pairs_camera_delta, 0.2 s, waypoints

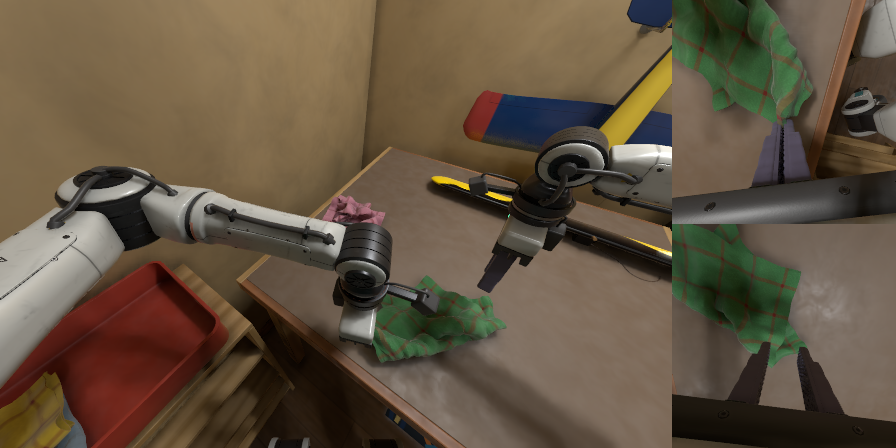R 312 108 454, 7 74 67, 65 -54 53, 37. L 52 209 456, 7 67 74, -25 73 -63, 3. Base. Head 0 45. Camera 1307, 0 -71 -71

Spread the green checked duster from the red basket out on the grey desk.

R: position x=-89 y=+11 z=+92 rotation rx=+3.4 ry=+2.0 rz=+7.2 | L: position x=-1 y=+1 z=+1 rotation rx=+0.2 ry=+0.5 rz=+0.2 grip=+2 | base forward=+0 left=+0 turn_left=+0.0 | head pan=+0.1 tilt=+0.0
